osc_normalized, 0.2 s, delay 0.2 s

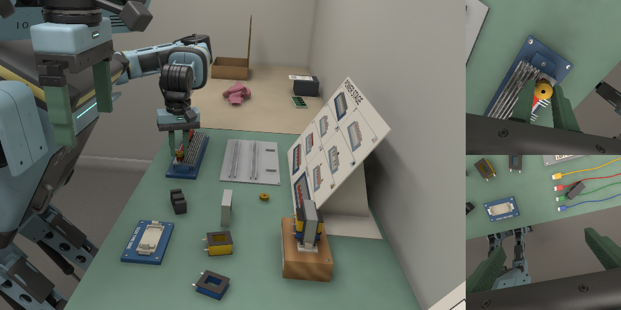R 339 -382 343, 0 0 -100, 0 -100 0, 110. L 355 112 64, 1 0 -100, -94 -35 -1, 24. Base. Camera 557 -830 523, -5 90 -44, 100 7 5

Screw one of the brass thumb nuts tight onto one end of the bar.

[0.000, 0.000, 0.000, 0.000, 0.000, 0.000, -1.00, 0.000, 0.000, 0.000, -0.001, 0.000, 0.411, 0.30, 0.000, 0.000, 0.000]
